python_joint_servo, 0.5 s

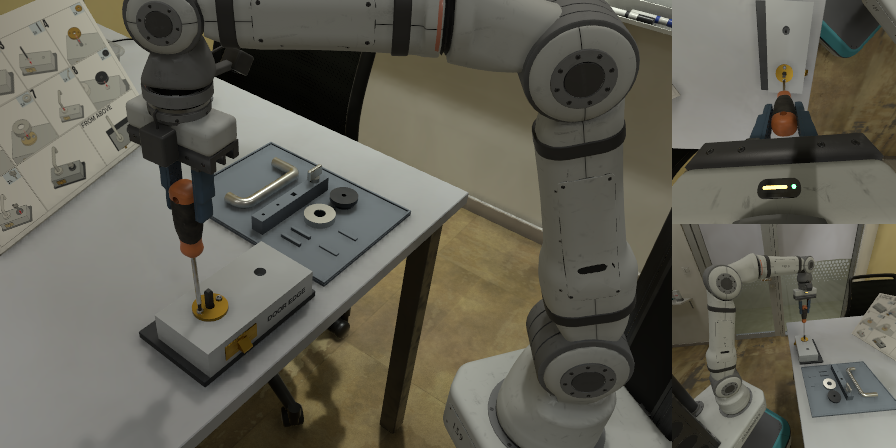R joints 23 11 82 0 86 -63, 510 -186 239, 1 0 -100, -65 76 0, 31. Torso joints 242. Base. Camera 567 418 691, -28 -73 -62, -95 32 5
arm.servo_j([0.394, 0.195, 1.436, 0.002, 1.505, -1.097])
arm.gripper.move(0.031)
torso.move(0.242)
base.move(0.000, 0.000, 0.000)

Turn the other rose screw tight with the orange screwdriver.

arm.servo_j([0.394, 0.198, 1.439, 0.001, 1.501, 0.076])
arm.gripper.move(0.021)
